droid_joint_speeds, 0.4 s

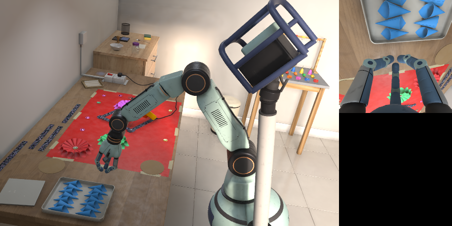R joints 0 21 104 0 32 30, 513 -2 831, 20 0 -98, 85 -50 18, 10, tips 0 -13 147, 11 7 147, -11 7 147. Torso joints 158. Base. Camera 218 1137 1722, 4 -89 -45, -99 -11 13

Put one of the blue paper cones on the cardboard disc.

[-0.22, 0.23, -0.39, -0.17, -0.01, -1.56, 0.93, 0.000, 0.000, 0.000, 0.000, 0.000, 0.000, 0.000, 0.000, 0.000, 0.000, 0.000, 0.000, 0.000]
